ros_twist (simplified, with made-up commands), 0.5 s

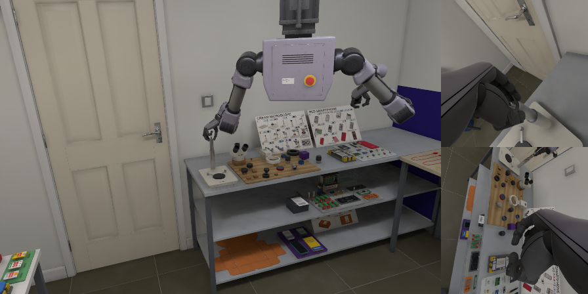R 458 -353 1213, 34 -25 -91, 11 97 -22, 4, tips 15 33 108, 22 60 109, 5 44 74, -11 40 66, -27 38 59. L 424 532 1012, -1 0 -100, 21 -98 0, 20, tips 15 -28 124, 22 -61 125, 5 -64 125, -11 -40 66, -27 -37 59. Base. Camera -1480 -13 1639, 92 23 -33, 23 -97 -5

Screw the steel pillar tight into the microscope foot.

right_twist: {linear: {x: 0.000, y: 0.000, z: 0.000}, angular: {x: 0.00, y: 0.00, z: 0.00}}
right_gripper: {position: 0.004}
right_thumb: {thumb_x: 0.000, thumb_y: 0.000, thumb_z: 0.000}
right_index: {index_x: 0.000, index_y: 0.000, index_z: 0.000}
right_middle: {middle_x: 0.000, middle_y: 0.000, middle_z: 0.000}
right_ring: {ring_x: 0.000, ring_y: 0.000, ring_z: 0.000}
right_little: {little_x: 0.000, little_y: 0.000, little_z: 0.000}
left_twist: {linear: {x: -0.003, y: -0.008, z: 0.000}, angular: {x: -0.02, y: 0.00, z: -1.84}}
left_gripper: {position: 0.000}
left_thumb: {thumb_x: 0.005, thumb_y: -0.058, thumb_z: -0.028}
left_index: {index_x: -0.003, index_y: 0.030, index_z: -0.014}
left_middle: {middle_x: 0.000, middle_y: 0.031, middle_z: -0.017}
left_ring: {ring_x: 0.000, ring_y: 0.000, ring_z: -0.011}
left_little: {little_x: 0.001, little_y: 0.001, little_z: -0.006}
cmd_vel: {linear: {x: 0.000, y: 0.000}, angular: {z: 0.000}}
